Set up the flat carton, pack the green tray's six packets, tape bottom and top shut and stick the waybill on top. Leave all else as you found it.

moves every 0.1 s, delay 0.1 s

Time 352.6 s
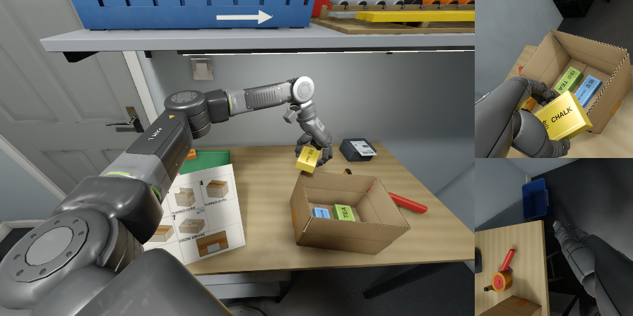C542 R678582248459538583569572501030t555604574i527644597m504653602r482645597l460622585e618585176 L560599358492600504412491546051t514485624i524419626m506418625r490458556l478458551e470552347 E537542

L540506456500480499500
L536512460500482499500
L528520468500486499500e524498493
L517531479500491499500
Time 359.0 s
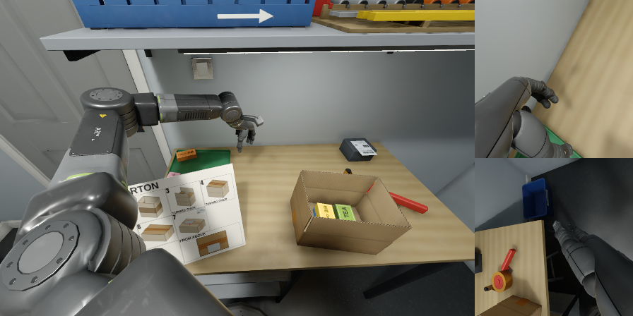C542 R678582248459538583569572501030t555604574i527644597m504653602r482645597l460622585e619584176 L502615399497600492454491412064t515493624i524414626m506413625r490460566l479461560e424550341 E537542

L447509532500481501500
L447509532500481501500e490502496
L447508532500481500500e492501497
L448509531501481500500e495502497
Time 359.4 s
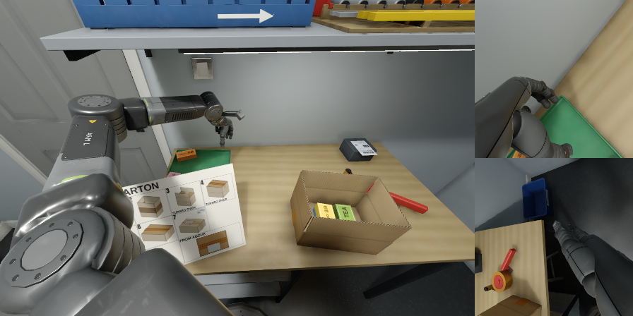C542 R678582248459538583569572501030t555604574i527644597m504653602r482645597l460622585e619585176 L481619412498600491478491403064t515493624i524414626m506413625r490460566l479461560e420552339 E537542

L447510530501481500500e497503499
L446512526501481500500t500497500i500501500m500501500
L445514522500482500500t500492500i500503500m500504500r500500499l500500499
L445518517500483501500t500499500i499500500m500501500r500500501l501500500
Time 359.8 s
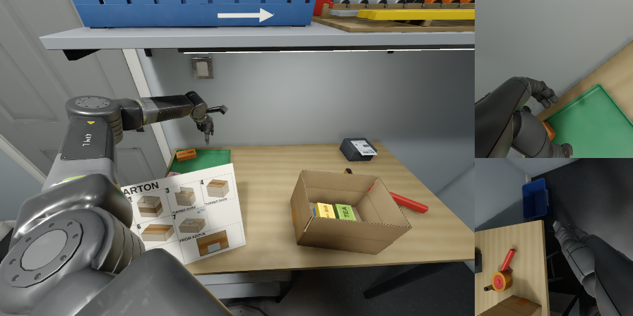C542 R678582248459538583569572501030t555604574i527644597m504653602r482645597l460622585e619584176 L463623422501600491501491400064t515493624i524414626m506413625r490460566l479461560e419553339 E537542

L444520514500484501500t500494500i500503500m500504500r500500499l500500499
L443521512501484501500t500501500i500502500m500502500r500500501l500500501
L443521511501484500500t500497500i500502500l500499500
L455517508501488500500t500502500i500501500l500500501
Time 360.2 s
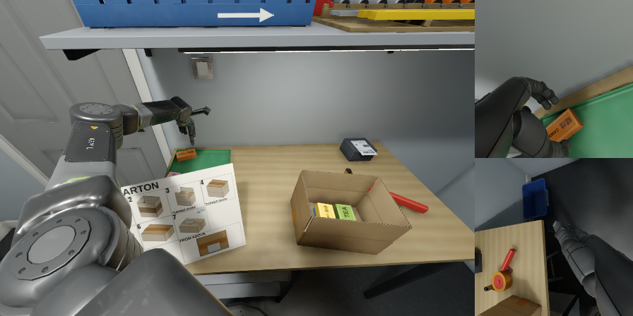C542 R678582248459538583569572501030t555604574i527644597m504653602r482645597l460622585e619584176 L438632429503600491526491404055t515487624i524417626m506417625r490460566l478461559e419558338 E537542

L476509504500493500500
hold
hold
hold
